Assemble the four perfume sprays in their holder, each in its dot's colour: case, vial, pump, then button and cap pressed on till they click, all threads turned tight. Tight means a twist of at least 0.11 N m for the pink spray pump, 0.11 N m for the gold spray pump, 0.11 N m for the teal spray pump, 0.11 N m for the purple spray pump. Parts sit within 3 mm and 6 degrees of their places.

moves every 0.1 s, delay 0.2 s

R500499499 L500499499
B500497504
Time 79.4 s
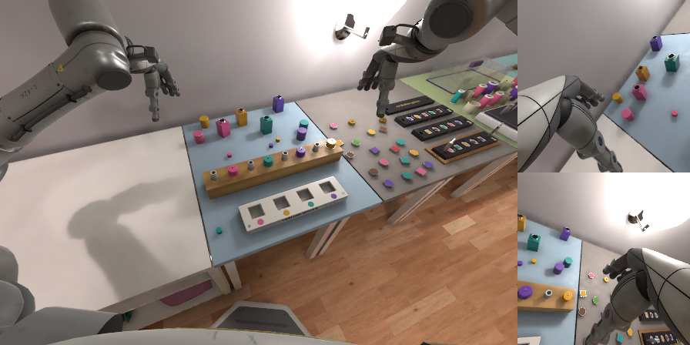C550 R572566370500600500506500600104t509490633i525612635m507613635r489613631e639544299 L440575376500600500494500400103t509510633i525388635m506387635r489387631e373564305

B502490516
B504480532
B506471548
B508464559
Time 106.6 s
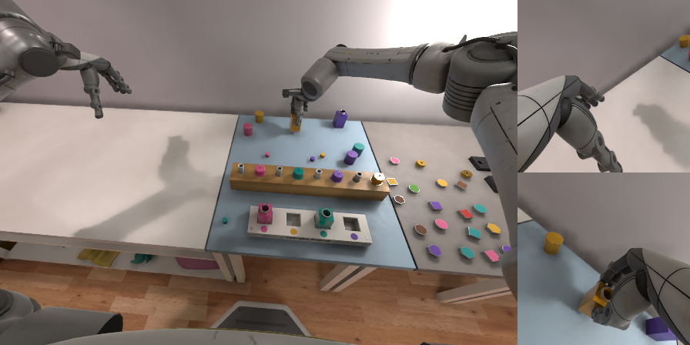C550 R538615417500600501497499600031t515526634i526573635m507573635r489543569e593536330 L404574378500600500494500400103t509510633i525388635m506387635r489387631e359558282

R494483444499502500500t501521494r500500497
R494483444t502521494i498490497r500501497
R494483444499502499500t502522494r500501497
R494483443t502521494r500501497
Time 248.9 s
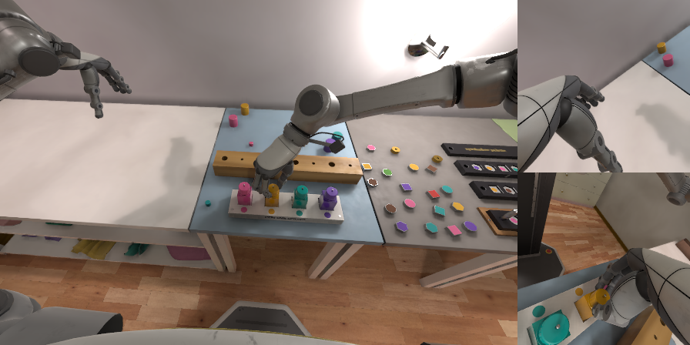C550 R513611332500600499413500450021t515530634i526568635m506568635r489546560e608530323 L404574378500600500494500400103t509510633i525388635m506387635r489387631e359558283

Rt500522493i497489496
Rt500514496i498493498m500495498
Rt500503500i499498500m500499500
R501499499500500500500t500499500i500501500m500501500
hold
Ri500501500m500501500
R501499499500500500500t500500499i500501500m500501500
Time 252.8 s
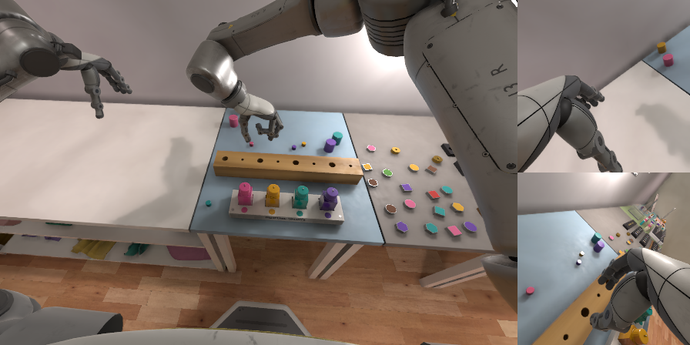C550 R504597369500600500598500522050t513517634i526584636m507583635r489543571e547509327 L404574378500600500494500400103t509510633i525388635m506387635r489387631e360558283

hold
Rt500499500i499502500m500498500
Rt498492501i497510501m499485492
Rt497482501i495517501m499472475
Rt496476499i494523499m500469456
Rt497481498i494516498m500480455
Ri496510498m501493473
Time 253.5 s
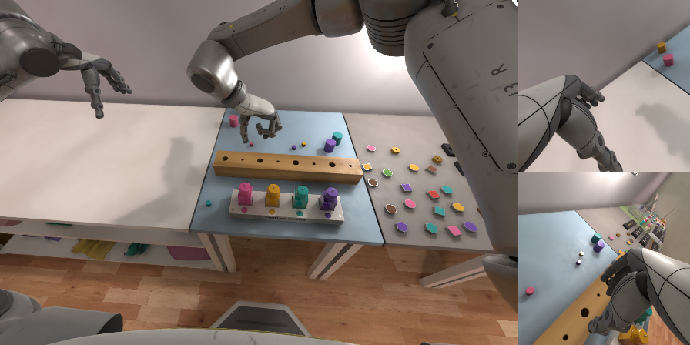C550 R504597369500600500598500522058t511505635i522598637m506560618r489543571e547509327 L404574378500600500494500400103t509510633i525388635m506387635r489387631e360558283

Ri497504499
Rm500500497
Rt500502500i499500500
R500501501500497500500t501506501i500496501
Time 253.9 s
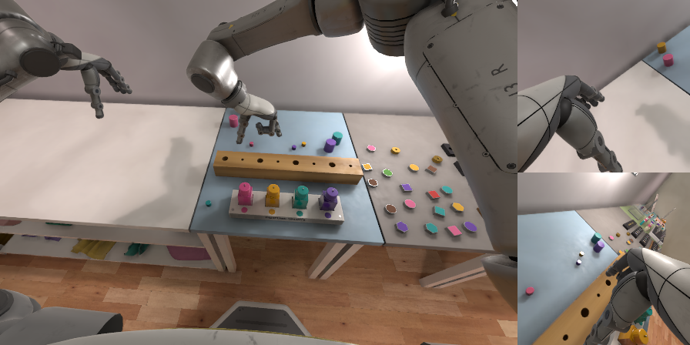C550 R504597369500600500598500522073t509490633i517612634m506548582r489543571e547509327 L404574378500600500494500400103t509510633i525388635m506387635r489387631e360558283

R499504504500493500500t501509500i500492501
R498508509500487500500t502510500i500490501
R498510513500483500500t502510500i500490500
R497513516500479500500t502510500i500490500
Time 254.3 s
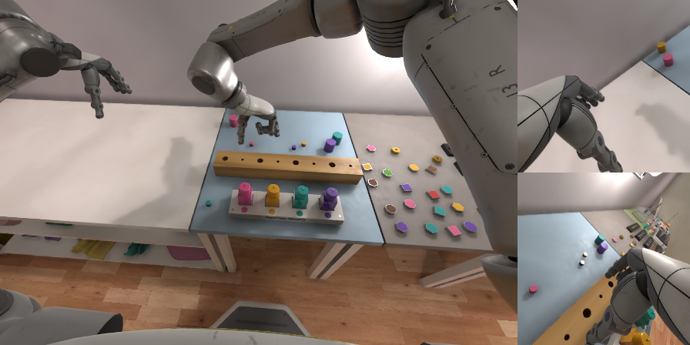C550 R503598371500600500596500528062t510498634i516605636m506547580r489543571e547509327 L404574378500600500494500400103t509510633i525388635m506387635r489387631e360558283

R496514517501477500500t502511500i500490500
R496514517501476500500t502511500i500490500
R496514518501476501500t502511500i500489500
R496515518501476501500t502510501i500489500
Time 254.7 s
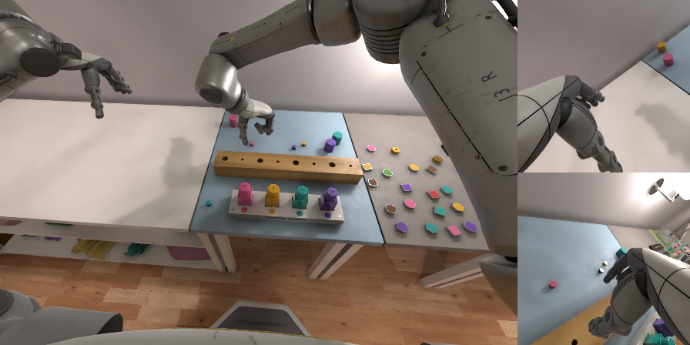C550 R501604378501600500583500555043t512511634i516592636m506547580r489543571e547512328 L404574378500600500494500400103t509510633i525388635m506387635r489387631e359558283

R496515517501476501500t501509501i500489500
R497516517501477501500t501507500i500495500
R497516517501477501500t500500499i500495500
R496516517501476500500t500501500
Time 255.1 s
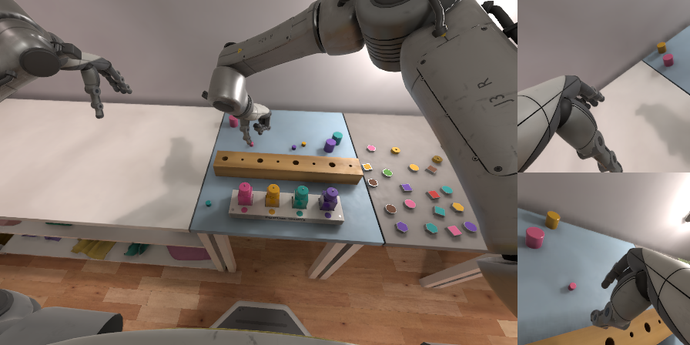C550 R499610385500600500560500580024t514523635i517579636m506547580r489543571e550515330 L404574378500600500494500400103t509510633i525388635m506387635r489387631e359558283

R496516517500476500500t500502499i500495499
R496516516500477501500t500499500i500499500
R497516515501478501500t500501500
R498513512501481501500t500504499i500495499
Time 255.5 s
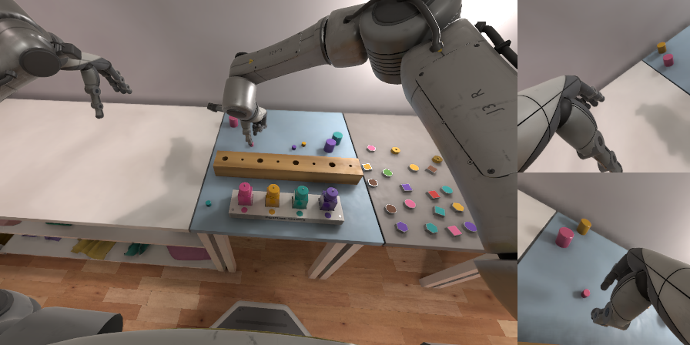C550 R497617393501600499531500595020t514525634i517575635m506547580r489543571e554520332 L404574378500600500494500400103t509510633i525388635m506387635r489387631e359558283

R499509509501485501500t500499500i500499500
R499505505501491501500t500500501i499501500
Rt500499501
Ri499501500
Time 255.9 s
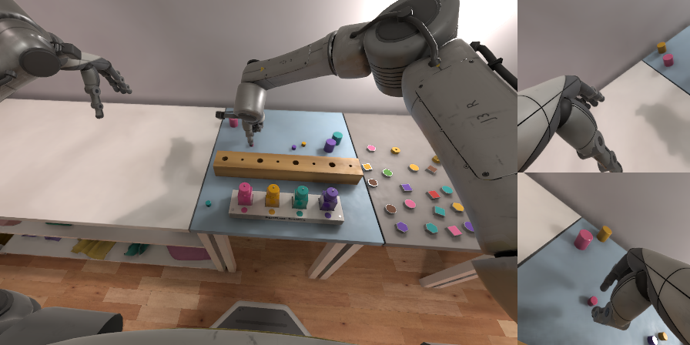C550 R496623398501600500507500600018t515526634i517574635m506547580r489543571e558526333 L404574378500600500494500400103t509510633i525388635m506387635r489387631e359558283

hold
Rt500502500i500499500
R501504499t501505500i500496500
R501511499t501506500i500495500
R501514498t501505500i500495500
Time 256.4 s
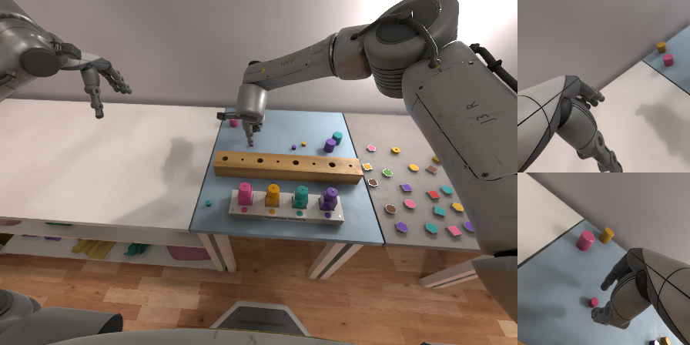C550 R496623398500600500506500600019t515526634i516576635m506547580r489543571e559527334 L404574378500600500494500400103t509510633i525388635m506387635r489387631e359558283

R501513498t501504500i500494500
R501507499t501504500i500494500
R501502499t500504500i500494500
Rt501504500i501494500
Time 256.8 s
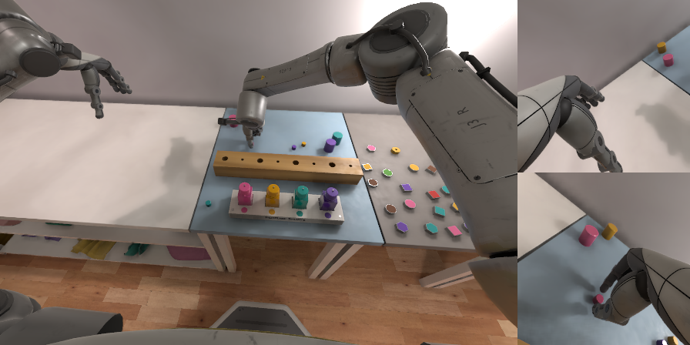C550 R496628398500600500506500600010t516532634i517570636m506547580r489543571e558530334 L404574378500600500494500400103t509510633i525388635m506387635r489387631e359558283

Rt501504500i501494500
Rt500502499i500497499
R501493498t501507498i501493497m500500498r500500498
R501485496t501511496i502489496m500500496r500500497
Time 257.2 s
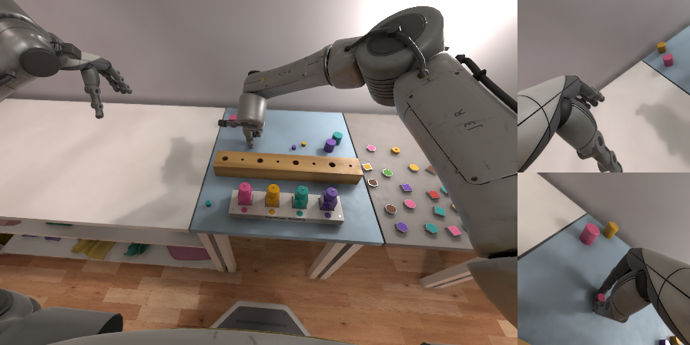C550 R496629398500600500506500600004t516535635i517565636m506547580r489543571e558530334 L404574378500600500494500400103t509510633i525388635m506387635r489387631e359558283

R501476487t501512496r500500497e502480497
R500471476t501512496m500500497r500500497e503470494
R499470463499500500500t501511497i501489496m500500497r500500497
R499472454t501510497i501488496m500500497r500500497
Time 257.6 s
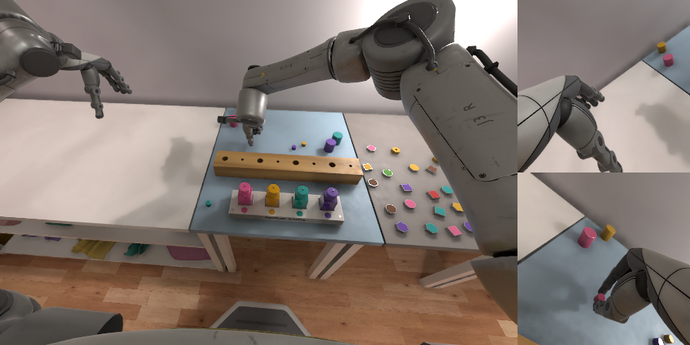C550 R496624396500600501506499600002t516537634i518564636m506548577r489543569e559526333 L404574378500600500494500400103t509510633i525388635m506387635r489387631e359558282

R499475448499500500500t501510497m500500497r500500497
R498477446t501511497m500500497r500501497
R498478445
R498478445t501511497m500500497r500501497
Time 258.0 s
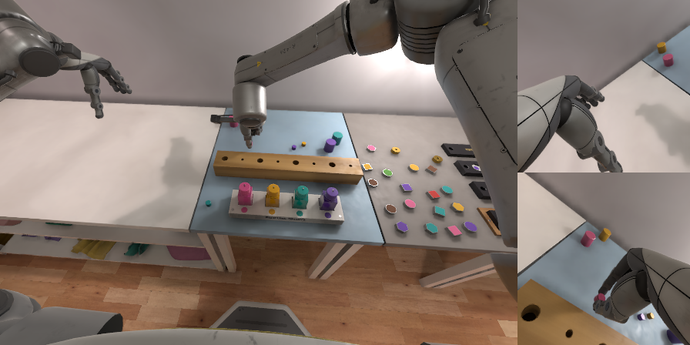C550 R496613379500600501506499600002t516537634i517563635m506548574r489544565e561511329 L404574378500600500494500400103t509510633i525388635m506387635r489387631e359558283

R499479445
R499480445t501511497m500500497r500501498
R499485447e490479488
R498491450e486483490
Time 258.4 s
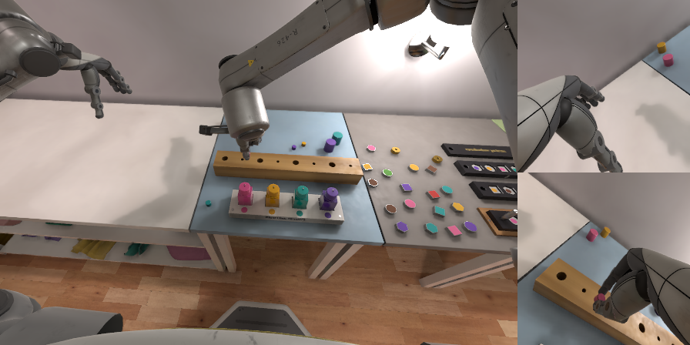C550 R495604358499600501506499600003t516537634i517563635m507548570r489545561e561498324 L404574378500600500494500400103t509510633i525388635m506387635r489387631e359558283

R499497457
R500501467
R500502480
hold
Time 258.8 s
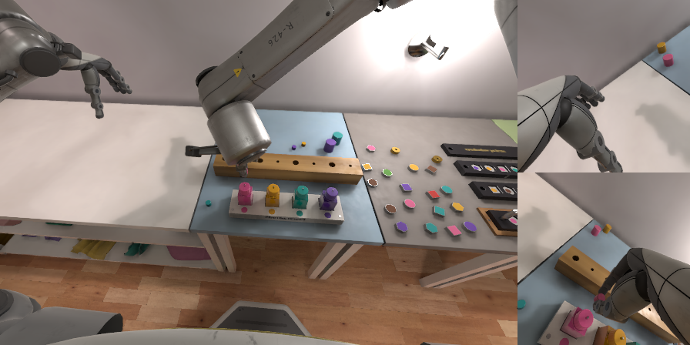C550 R494600338500600501506499600003t516537634i517563635m507548569r489546560e557491320 L404574378500600500494500400103t509510633i525388635m506387635r489387631e360558283

R501500497
hold
hold
R501503499
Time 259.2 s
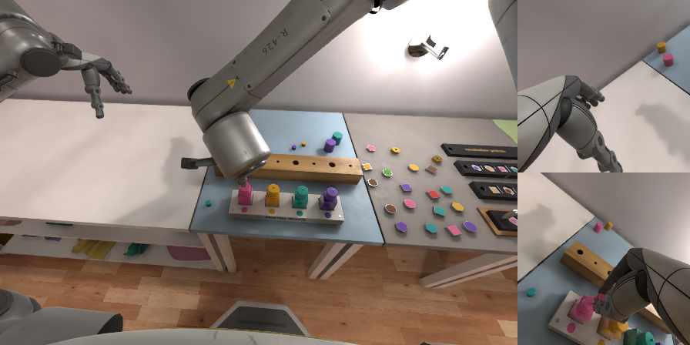C550 R494601333500600500506500600003t516537634i517563635m507548569r489546560e555491319 L404574378500600500494500400103t509510633i525388635m506387635r489387631e360558283

R500508499
R500510499
R501508500
R501506499
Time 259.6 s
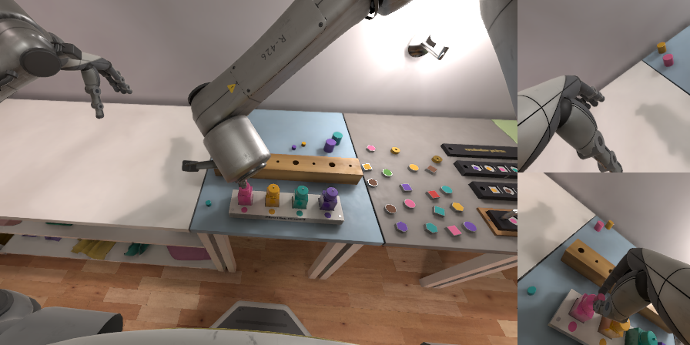C550 R494603333500600500506500600003t516537634i517563635m507548569r489546560e554492320 L404574378500600500494500400103t509510633i525388635m506387635r489387631e359558283

R501505499
R501504499
R501501499
hold
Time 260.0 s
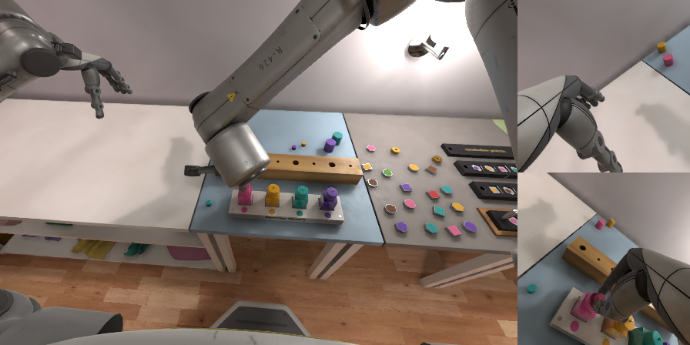C550 R494606333500600500506500600003t516537634i517563635m507548569r489546560e553494321 L404574378500600500494500400103t509510633i525388635m506387635r489387631e360558283

hold
Rt501510497i502490497m500501499r500501500
Rt501505499i501496499
R501499499500499500500t500499500i499500500m500499500r500499500
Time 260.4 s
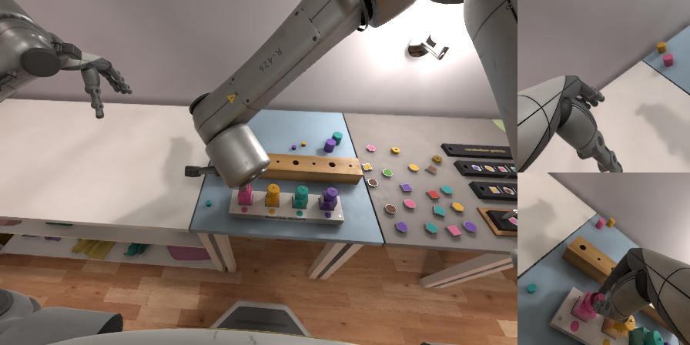C550 R494606333500600500506500600003t516537634i517563635m507548569r489546560e553494322 L404574378500600500494500400103t509510633i525388635m506387635r489387631e360558283

Ri499500500m500499501r500499500
Rt500499500i500501500
R500499499500499500500
R500498499t500498500i500502500
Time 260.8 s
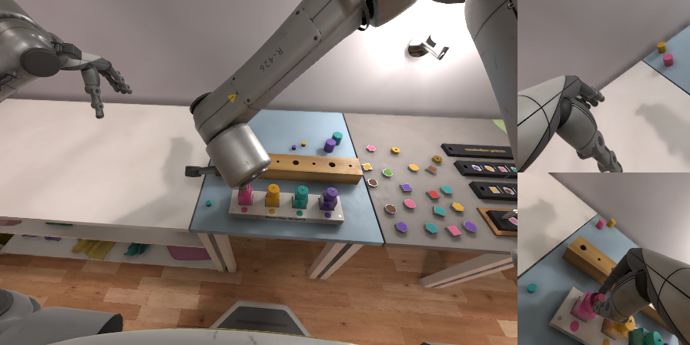C550 R494606333500600500505500600005t516535634i517565636m507548569r489545560e553494322 L404574378500600500494500400103t509510633i525388635m506387635r489387631e360558283

R501496499t499494499i499506499m500500502r500500502
R501490499t499491500i499510500r500499506
R501486501i499509500m500499508r500498507
R501488506m500500505r500499506
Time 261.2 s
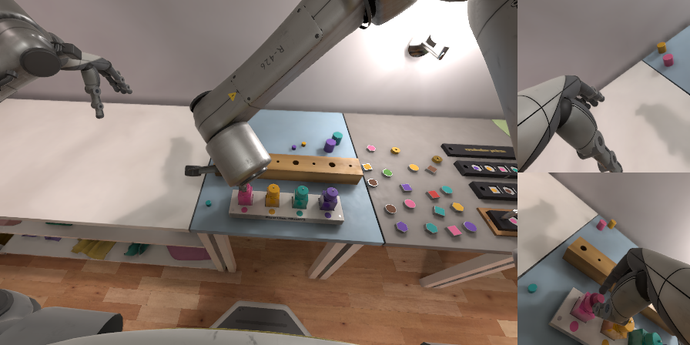C550 R494605333500600500504500600010t515531634i517569635m507548570r489545562e553494321 L404574378500600500494500400103t509510633i525388635m506387635r489387631e360558283

R502493512m500500505r500499505
R502500514
R501505513m500500502
R501508507m500500502r500500501
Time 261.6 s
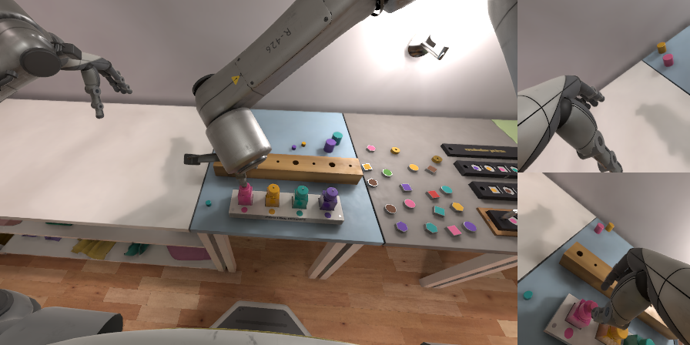C550 R494601337500600500504500600020t514526634i516576636m507547576r489543570e556492320 L404574378500600500494500400103t509510633i525388635m506387635r489387631e360558283

R501510501m500500502
R501510499m500500502e494506503
R501512499m500500502
R501514500501500500500
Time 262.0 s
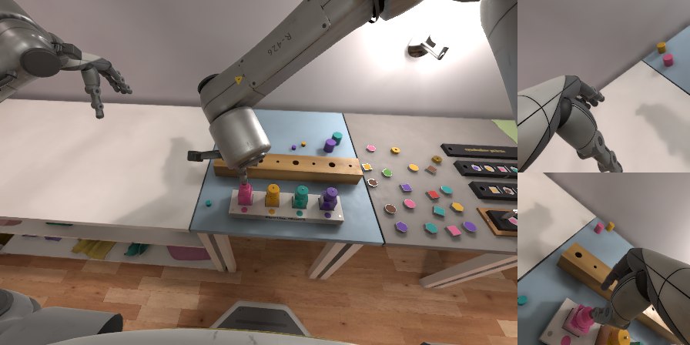C550 R494603340500600499504501600019t515526634i516576636m507547578r489543571e557494322 L404574378500600500494500400103t509510633i525388635m506387635r489387631e359558283

R501515500
hold
hold
R501507499t500499502
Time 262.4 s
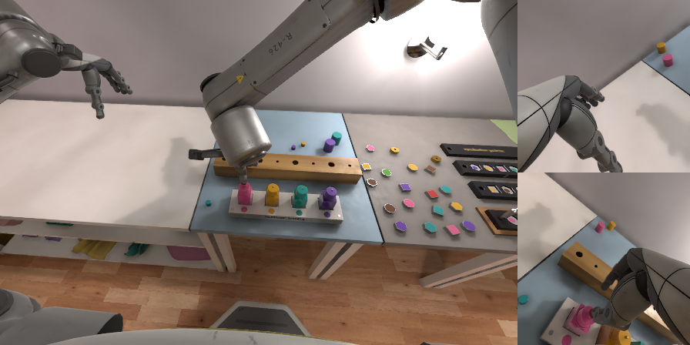C550 R494603341499600498504502600019t515526633i516576636m507547580r489543571e557494323 L404574379500600500494500400103t509510633i525388635m506387635r489387631e359558284

R499501499
R490497496503499499500
R479497492
R468504488502498500500
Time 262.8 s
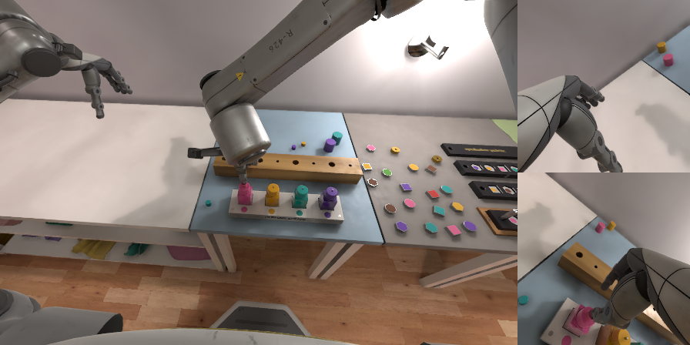C550 R494603340500600498503502600020t514525635i516576636m507547580r489543571e557494322 L404575379500600500494500400103t509510633i525388635m506387635r489387631e359558283

R461513488502497500500
R461524488501497500500t500501499
R464530490501497501500
R470532491500497501500e464527502
